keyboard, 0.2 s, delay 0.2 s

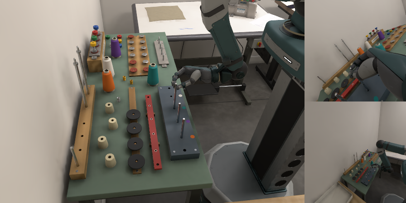R 92 544 693, -72 22 -66, -68 0 74, 3, tips 16 38 124, 21 56 123, 5 54 121. Base. Camera 1513, 0 67 74, 100 0 0

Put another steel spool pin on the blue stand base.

> x3
